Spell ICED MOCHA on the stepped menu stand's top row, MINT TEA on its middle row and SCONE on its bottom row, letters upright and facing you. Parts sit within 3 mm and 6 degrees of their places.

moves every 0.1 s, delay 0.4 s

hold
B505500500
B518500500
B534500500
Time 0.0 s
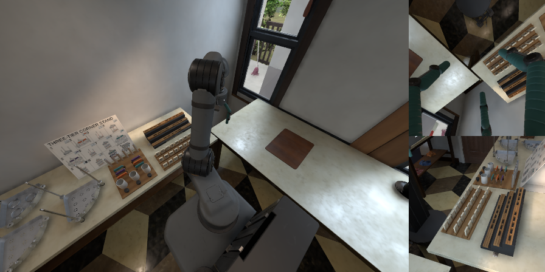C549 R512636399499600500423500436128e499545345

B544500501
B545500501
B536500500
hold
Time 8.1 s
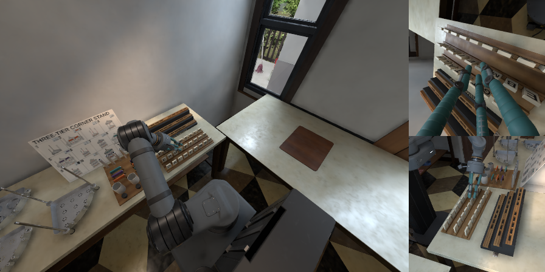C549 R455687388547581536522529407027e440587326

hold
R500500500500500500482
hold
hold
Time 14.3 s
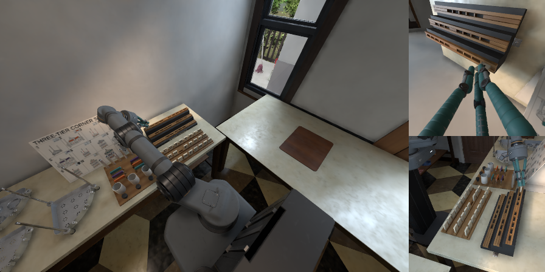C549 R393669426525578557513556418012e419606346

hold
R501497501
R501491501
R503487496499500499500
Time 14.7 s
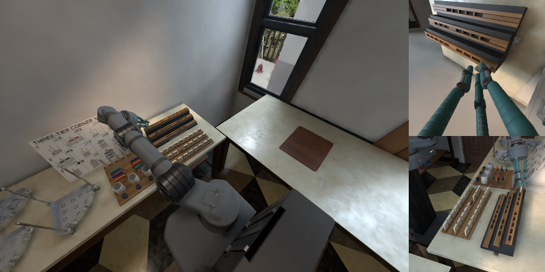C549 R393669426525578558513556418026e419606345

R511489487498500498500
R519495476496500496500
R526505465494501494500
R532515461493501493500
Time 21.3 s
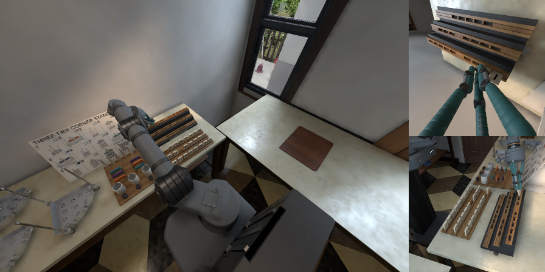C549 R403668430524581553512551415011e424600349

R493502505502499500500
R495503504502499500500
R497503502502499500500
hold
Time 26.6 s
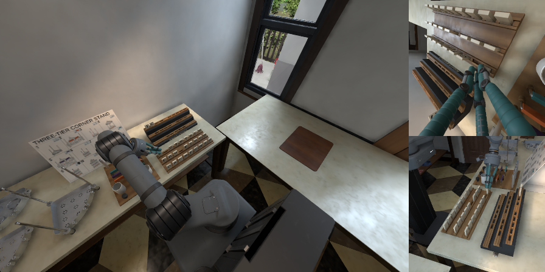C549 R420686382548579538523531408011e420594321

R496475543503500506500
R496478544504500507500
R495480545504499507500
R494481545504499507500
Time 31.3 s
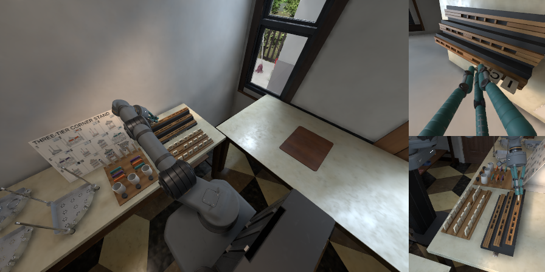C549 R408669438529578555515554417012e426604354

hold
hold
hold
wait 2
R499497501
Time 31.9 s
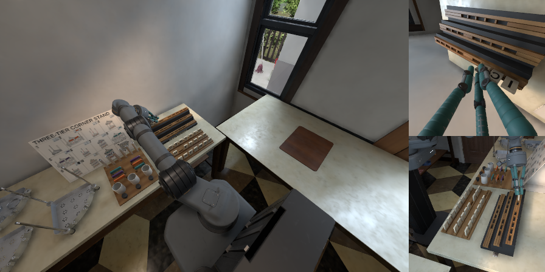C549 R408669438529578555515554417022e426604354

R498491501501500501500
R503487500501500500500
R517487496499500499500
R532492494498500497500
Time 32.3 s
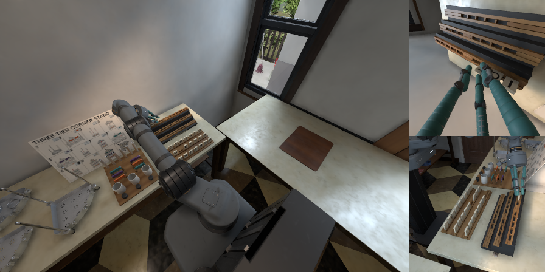C549 R408669438529578555515554417026e426604354

R545499490497501496500
R551506488497501496500
R553510488497501495500
R553512489496501495500e521491493
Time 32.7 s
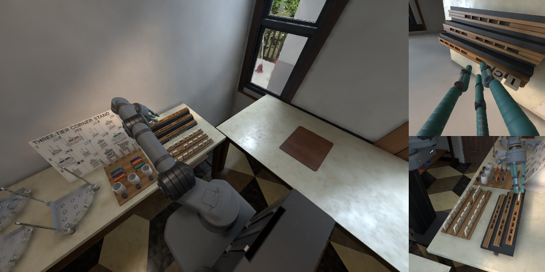C549 R413664437529578555515553417026e429596351

R553514490496501495500e521495496
R554515489496501495500e522495497
R553515488496502495500e521496499
R552515489496502495500e521499500
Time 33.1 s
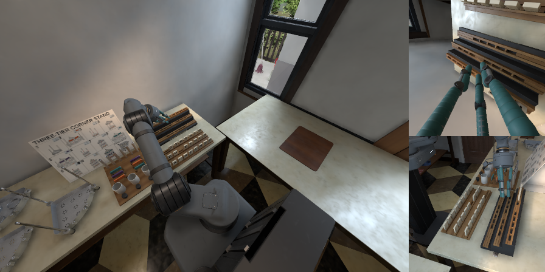C549 R434666432534578552518549415026e438589346

R551516489497501495500e521502499
R552517489497501495500e522502501
R552516489496501495500
R549515489496501496500
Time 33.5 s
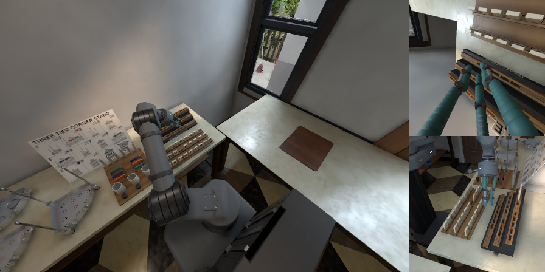C549 R457673428540578547520543412026e447588345

R544514490497501496500
R536511492498501496500
R527508494498500497500
R517505496
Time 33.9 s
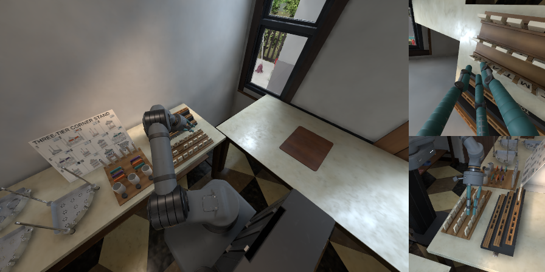C549 R480680423546578543522537410026e457588345

R508502498
hold
hold
hold
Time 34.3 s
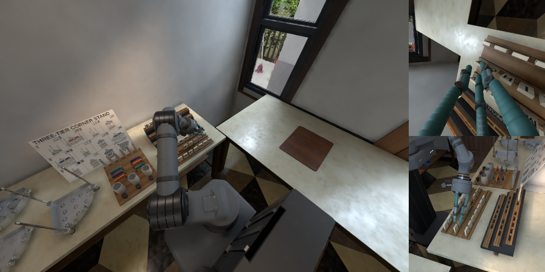C549 R494684420550577540523533408026e463590346

hold
R501504505
R503509510
R505513509
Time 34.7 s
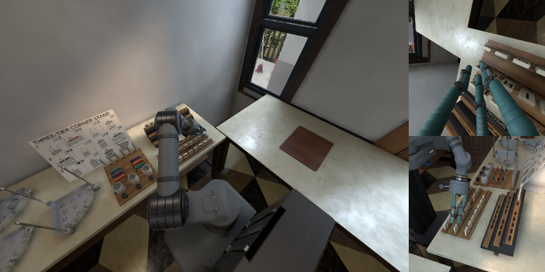C549 R495684419550577540523533408026e463590346

R505512506
R503507502
Re500506499
hold
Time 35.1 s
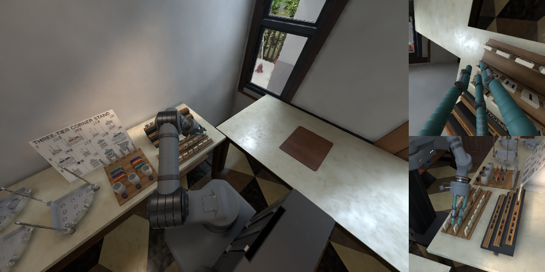C549 R496687422550577540523532408026e464593349

R500500500
R501500500500500500483
hold
R500500500
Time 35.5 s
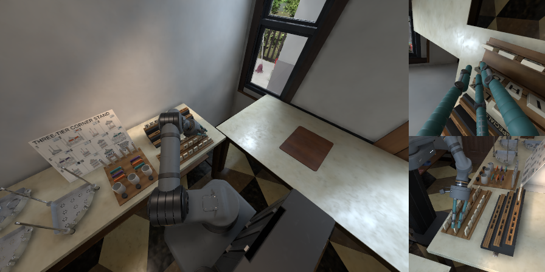C549 R497690423550577540523533408026e464595349

hold
hold
hold
hold
hold
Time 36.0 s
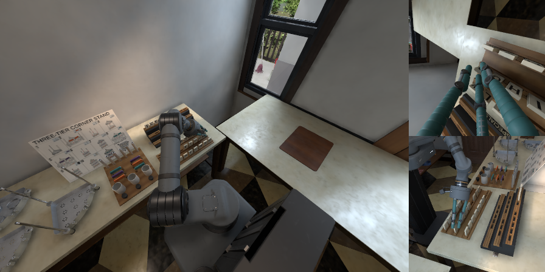C549 R497690423550577540523533408023e464595349

R500499500
R500493500500500500497
R499486501
R492480504501500501500
R483477508501500502500
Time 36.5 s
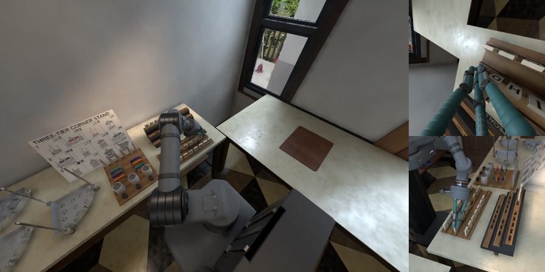C549 R497690423550577540523533408011e464595349

R471475512502501504500
R462475516502500505500e485488501
R458476517502500505500
R457477517503500505500
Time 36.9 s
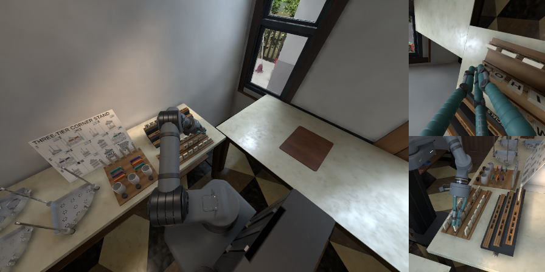C549 R495683424549577541523534409011e463589349

R456480516503500505500
R454481515503500505500
R453483514503499505500
R452485513503499505500
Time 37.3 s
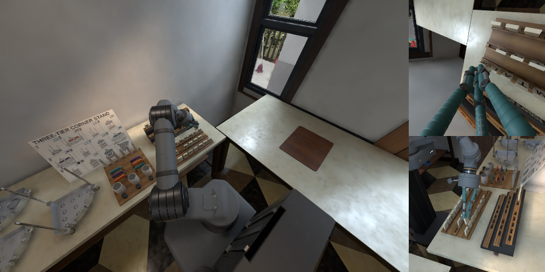C549 R478672431544579543520538410011e456584350

R452487512503500505500
R451488511503500505500
R451490509503499505500e481512503
R450493508503499505500
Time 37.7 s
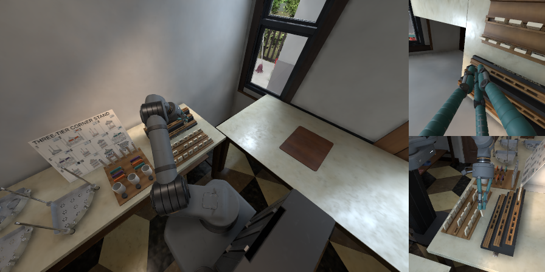C549 R458664437538580547518543411011e448584352

R451497505503500505500
R455501503503500505500
R465507502503499504500
R476510500502499503500
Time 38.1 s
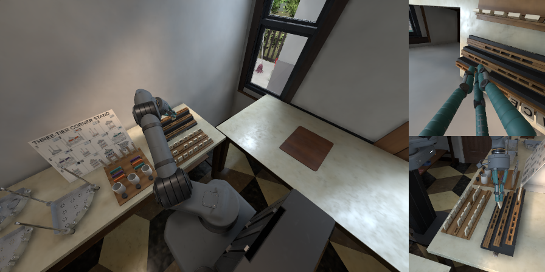C549 R437660441532581550514548413011e439589354

R488511500
R497509501
R500505501
hold
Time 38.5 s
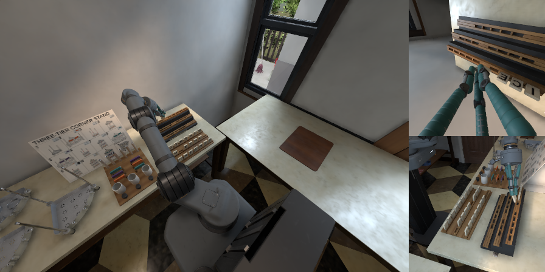C549 R420661442527581553511551415011e433595356

hold
hold
hold
R500502500
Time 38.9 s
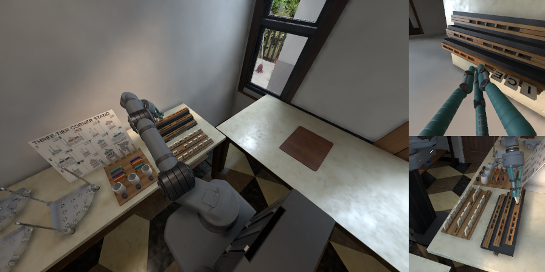C549 R417664442526581553511552415011e432597356

R499504500
R499505500
R500505501
R502503501
R503502502
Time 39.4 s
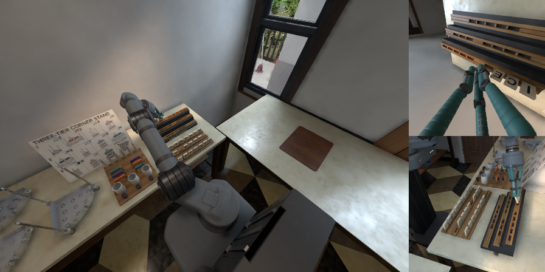C549 R417665442526581553511552415011e432598356

R501502500501500499500
R500504499503500497500
R498504499503500496500
R497502501502500497500
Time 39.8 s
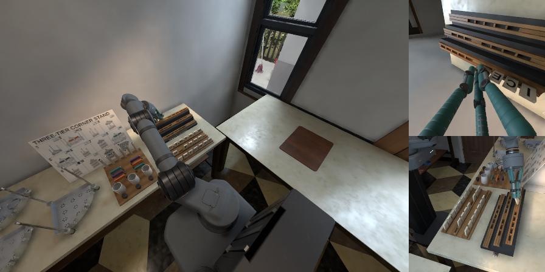C549 R418666442526581553511552415011e432598356

R496500503501500499500
R495500504501500500500
R493500505
R492500505501499500500
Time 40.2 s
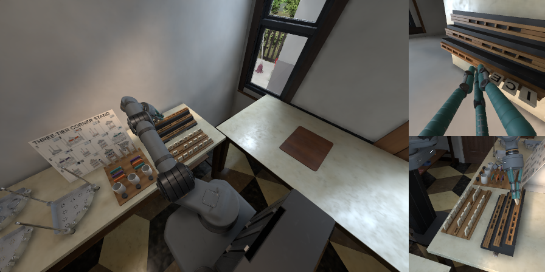C549 R417668442529578556513554417011e431601356

R492501505502499500500
R492502504
R494503503502499500500
R496503502502499500500
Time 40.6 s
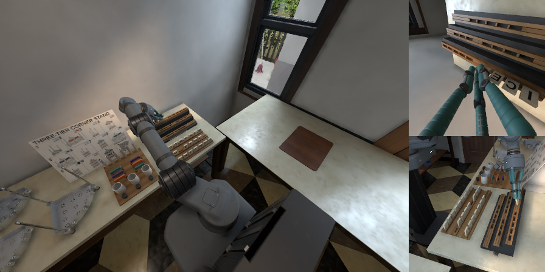C549 R416667444531577556513554417011e430603358

R497502501
R497501501
hold
hold
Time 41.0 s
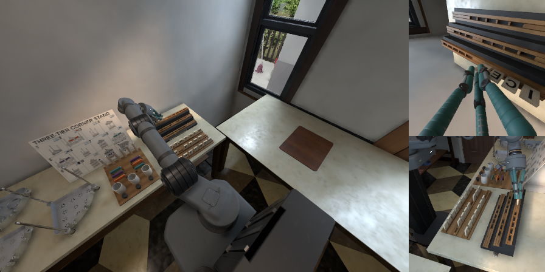C549 R415669444532576557514555418012e429606358

R500501501500500500500
hold
hold
hold
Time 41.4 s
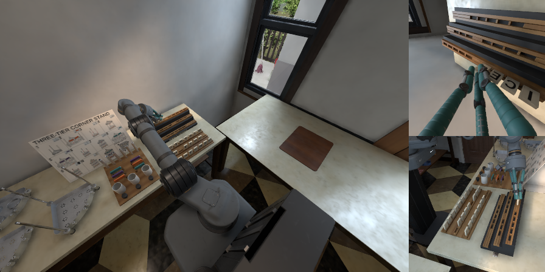C549 R415669444532575558515556419012e429605357

R500500500
hold
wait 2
R499500501500500500514
hold
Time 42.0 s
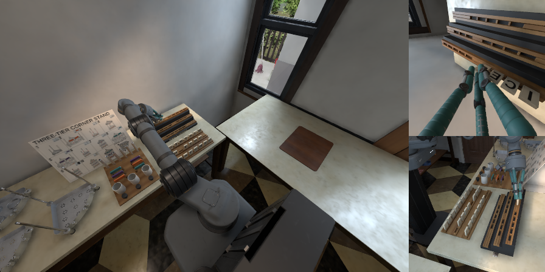C549 R415669444532575557514556418012e429605357

hold
hold
hold
R499496500
R498490501501499501500
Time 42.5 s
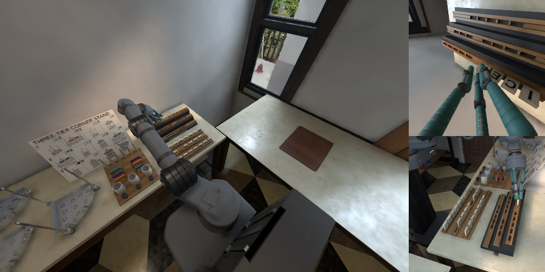C549 R415669444532575557515556418023e429605357

R505486495500499500500
R515487484498500497500
R525496473496501495500
R533508466495501493500
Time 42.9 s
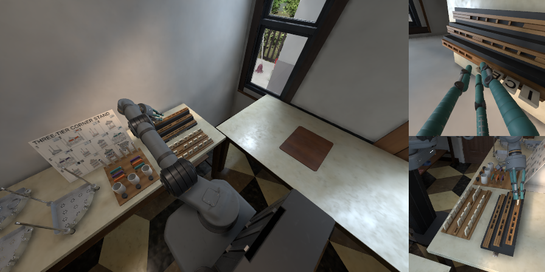C549 R414667444532575558515556419026e429604357

R537517463494501492500
R537522462494501492500
R537525463494502492500e506498483
R535527464494502492500e505503486
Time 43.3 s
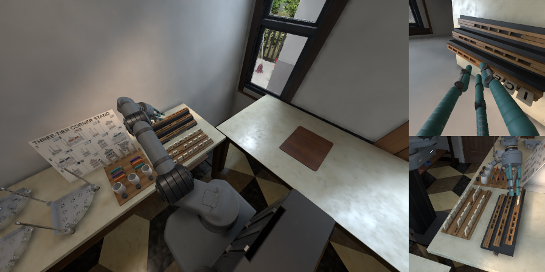C549 R422664436535576555517553417026e431593348

R533526466494502492500e505503489
R529524470494501493500e504504493
R523519477495501495500e504505495
R517513483497501496500
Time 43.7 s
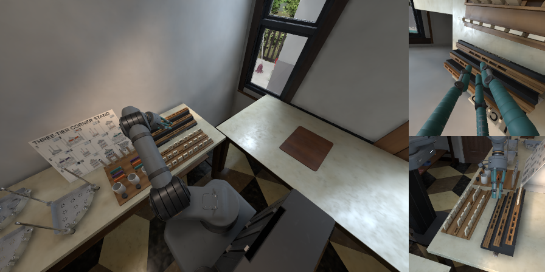C549 R438674420544576548522543413026e434591340

R510507490498501497500
hold
R500501500
hold
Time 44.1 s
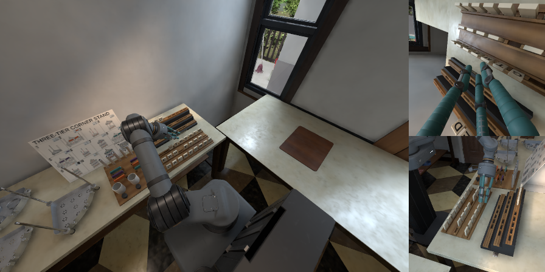C549 R450683408551575543524535410026e436592337

hold
R501504500
R504510500
R506513502
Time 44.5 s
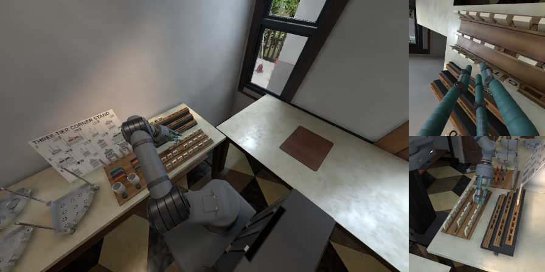C549 R451684407552574541524533409026e435592337

R506513504
R504509503
hold
hold
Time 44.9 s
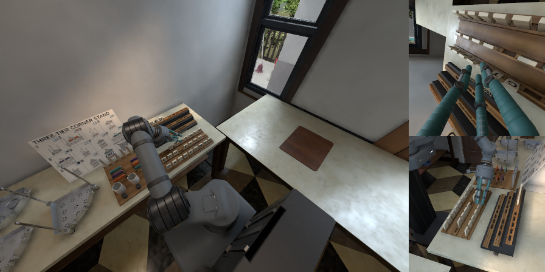C549 R452687407553574541524533409026e436594339

R500500500500500500483
hold
R500500500
hold
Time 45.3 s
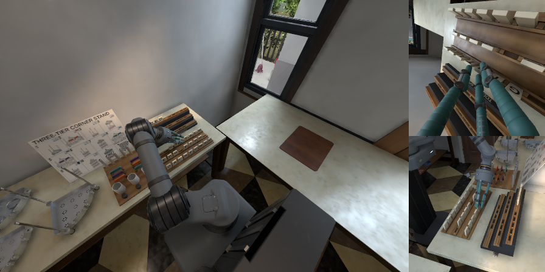C549 R454690408553574541524534409026e436596340

hold
hold
hold
R500495500500500500497
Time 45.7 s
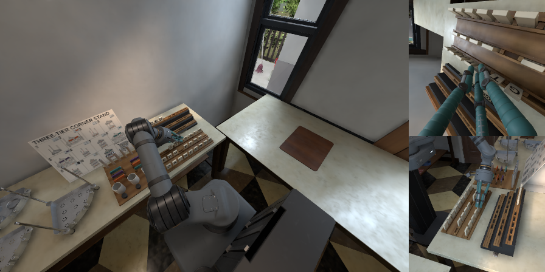C549 R454690408553574541524533409011e436596340

R500488500
R497481506501500502500
R493476514502500504500
R488473526503500506500
R483471535504500507500
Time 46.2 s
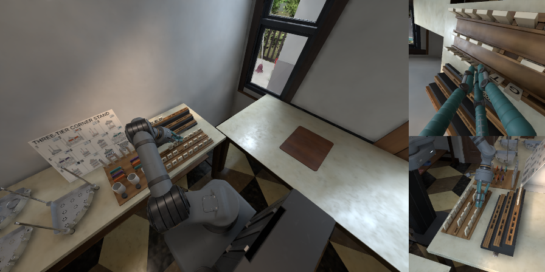C549 R454688408553574541524533409011e437594339

R481472541504500507500
R479473543504499508500
R479476544504499508500
R479478545505499508500
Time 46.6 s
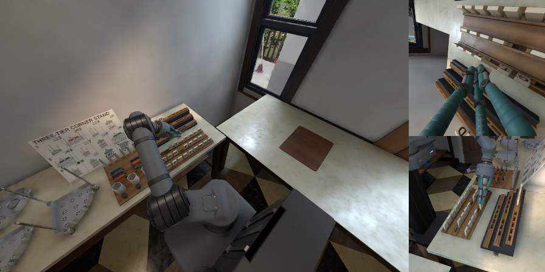C549 R450678416548576544522538410011e438588342

R479481545505499508500
R479485544505499508500
R482493537504499507500
R487501527503499505500
